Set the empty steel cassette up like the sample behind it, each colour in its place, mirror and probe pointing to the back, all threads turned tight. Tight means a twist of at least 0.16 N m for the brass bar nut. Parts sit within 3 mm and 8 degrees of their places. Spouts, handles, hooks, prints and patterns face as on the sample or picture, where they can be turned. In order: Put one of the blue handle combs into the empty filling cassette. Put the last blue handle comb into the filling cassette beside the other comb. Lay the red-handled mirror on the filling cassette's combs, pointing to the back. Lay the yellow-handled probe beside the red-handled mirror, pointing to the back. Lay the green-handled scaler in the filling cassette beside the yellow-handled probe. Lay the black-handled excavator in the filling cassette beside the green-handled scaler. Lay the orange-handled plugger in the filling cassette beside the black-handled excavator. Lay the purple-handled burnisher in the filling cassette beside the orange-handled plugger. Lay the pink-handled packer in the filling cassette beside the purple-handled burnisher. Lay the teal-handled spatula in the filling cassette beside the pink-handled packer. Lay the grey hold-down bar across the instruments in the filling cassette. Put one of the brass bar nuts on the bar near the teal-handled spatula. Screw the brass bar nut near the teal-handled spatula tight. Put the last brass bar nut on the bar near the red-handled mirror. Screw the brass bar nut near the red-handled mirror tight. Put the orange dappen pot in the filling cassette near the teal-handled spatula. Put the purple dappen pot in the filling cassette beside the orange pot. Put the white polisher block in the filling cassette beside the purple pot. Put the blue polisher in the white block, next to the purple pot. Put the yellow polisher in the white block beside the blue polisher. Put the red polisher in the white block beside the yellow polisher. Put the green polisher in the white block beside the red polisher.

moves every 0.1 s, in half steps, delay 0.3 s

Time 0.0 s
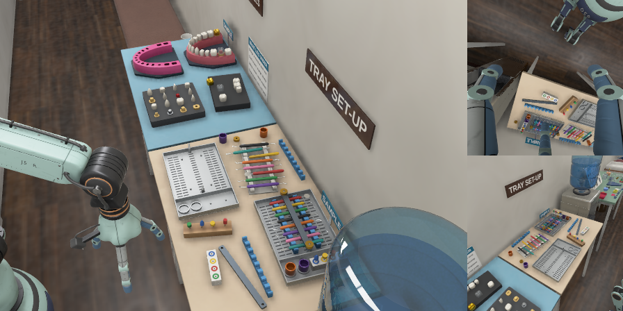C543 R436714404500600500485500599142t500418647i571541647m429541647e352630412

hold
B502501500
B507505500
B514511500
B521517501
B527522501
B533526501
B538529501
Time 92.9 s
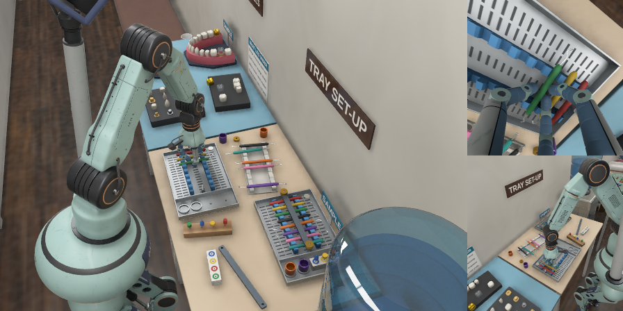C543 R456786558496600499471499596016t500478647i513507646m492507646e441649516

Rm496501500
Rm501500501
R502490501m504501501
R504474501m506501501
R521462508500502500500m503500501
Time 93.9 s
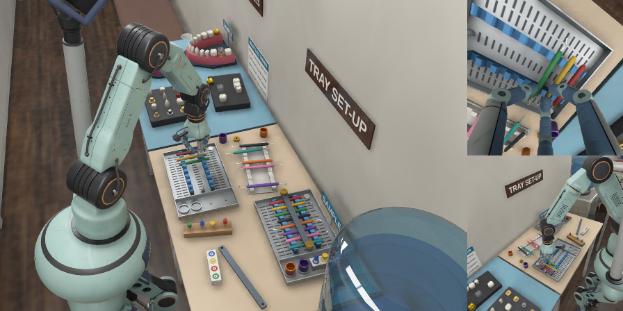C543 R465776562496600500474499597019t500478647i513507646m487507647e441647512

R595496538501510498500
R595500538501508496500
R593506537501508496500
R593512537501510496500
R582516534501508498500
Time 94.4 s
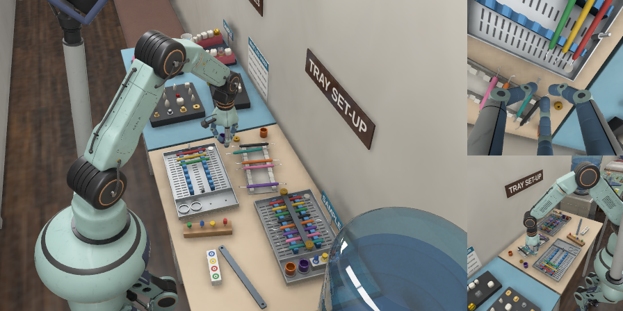C543 R490774572497600500483500598019t500477647i513507646m487507647e451657518

R567520528501506498500
R541522518501504496500
R519522507
R506516502501502498500
hold
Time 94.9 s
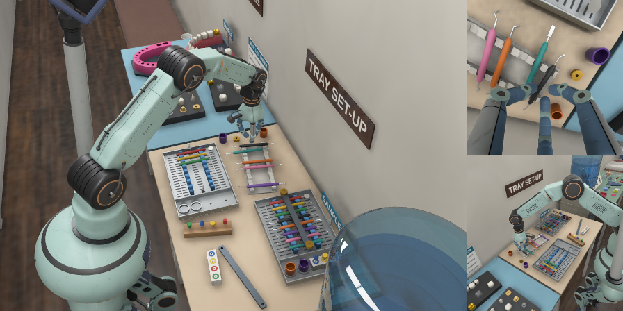C543 R510779581499600500489500599019t500477647i513507646m487507647e461671524

hold
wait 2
Rt500504500i503502501m497502500
hold
Ri503502500
hold
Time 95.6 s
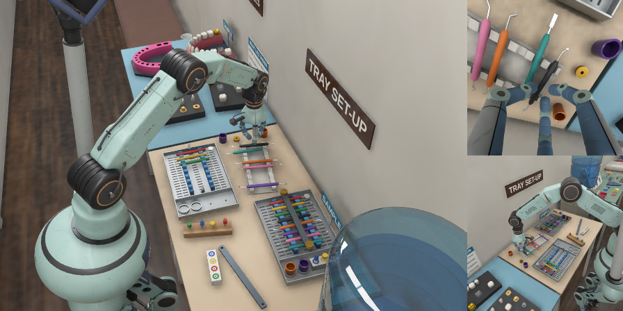C543 R511781581499600500490500599019t500477647i513507646m487507647e462673525

Rt500501500
hold
R500502500
R500508500
R501516498501502498500
R501522498
R501524498
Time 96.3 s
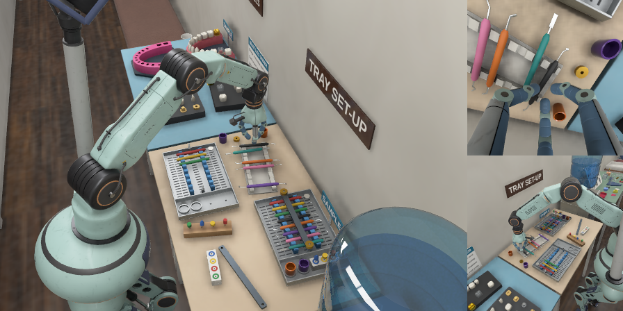C543 R510781581500600500490500599021t500481647i516509646m484509647e462673525

R501522498
R500514500
R500506500
hold
hold
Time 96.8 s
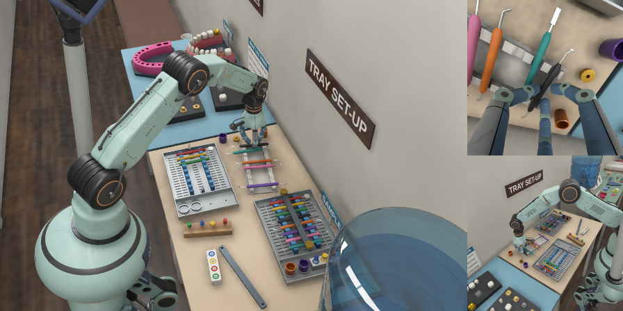C543 R511786580500600500491500600021t500481647i516509646m484509647e463675526

hold
Rt500503500i495497500m504498500
hold
hold
Rt500503500i497498500m503498500
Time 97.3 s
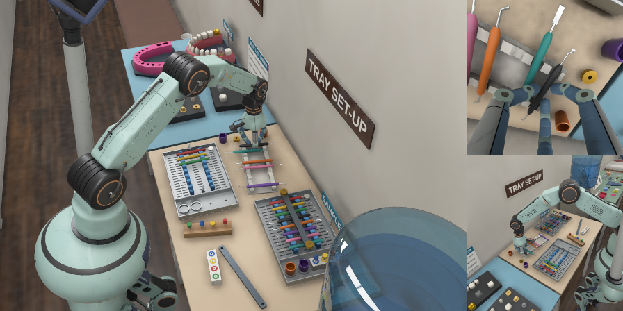C543 R511787580500600500491500600020t500482647i516509646m485509647e463675526

Rt500504499i496497500m504497499
Rt500505498i495497499m505496498
Rt500506497i495496497m506495496
Rt500506496i495496496
Rt500507496i496496496m506494495
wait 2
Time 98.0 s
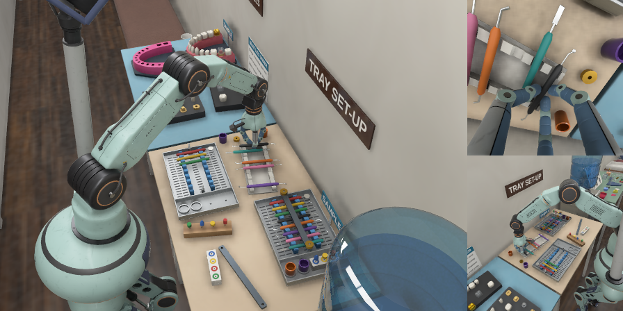C543 R511787580500600500491500600012t500484647i511507647m489507647e463675526

hold
R500490500
R498480499
R493466496
R484456491
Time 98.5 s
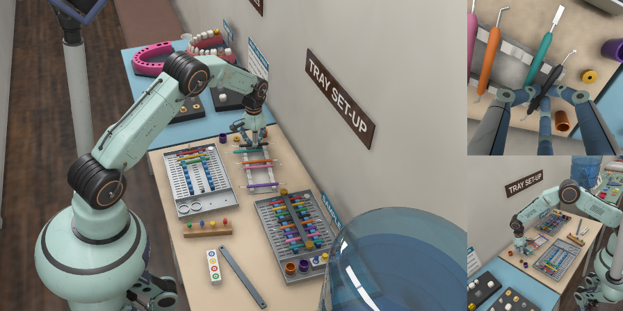C543 R511786580500600500491500600012t500484646i511507646m489507646e463675526

R462452481500496500500
R437456467499492502500
R420466458499492502500
R413476454498492501500
R412486452498490501500
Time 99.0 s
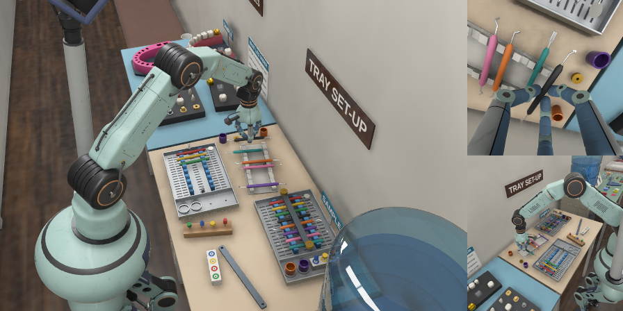C543 R502775576500600500488500599012t500484646i511507646m489507646e456663520

R413494454499490502500
R411502454499492502500
R411508454499492502500
R415516455497490503500
R419526458497492503500
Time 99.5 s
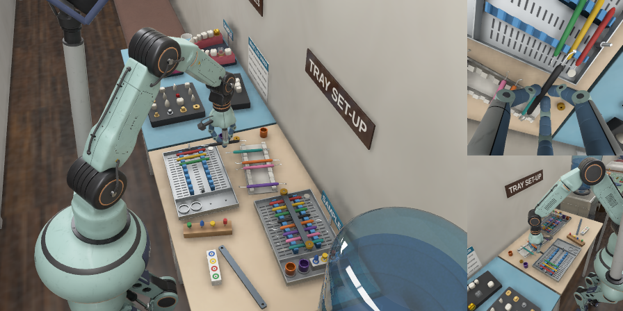C543 R479772563500600500480500598012t500484646i511507646m489507646e444648511

R433536464499494502500
R450540473499494502500
R473536486
R489526495
R498514499
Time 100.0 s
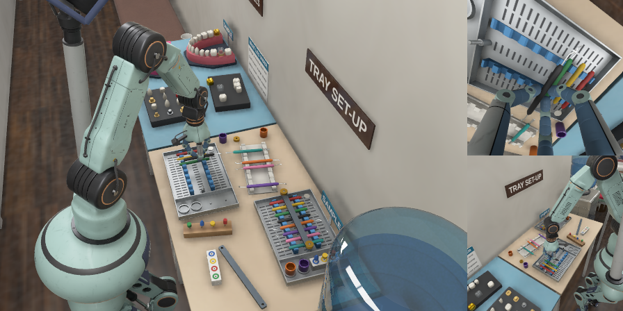C543 R459779553499600499473500596012t500484646i511507646m489507646e438645509

R500504500
hold
hold
hold
R500506500501498502500
R500512500
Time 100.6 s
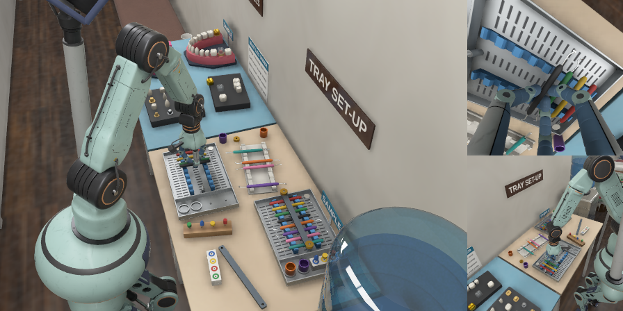C543 R458783552498600499472501596012t500484646i511507646m489507646e439646511

R502514501
R500512500
hold
R500502500
hold
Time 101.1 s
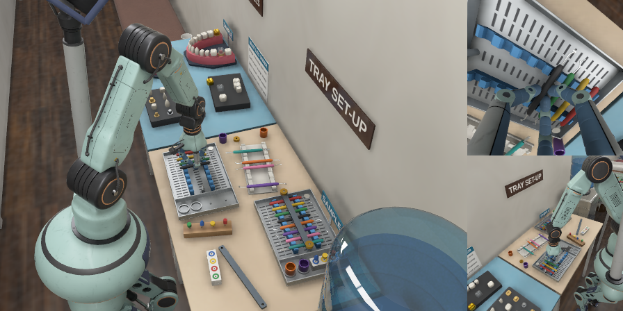C543 R458785552497600499472500596012t500484646i511507646m489507646e441647512

hold
Rt500490500i503502500m494503500
Rt500486499i504503500m491505499
Rt500483499i506503500m490506499
Rt500497500i502501500m497502500
Rt500506501i499499500m502500502
Rt500509501m508497502
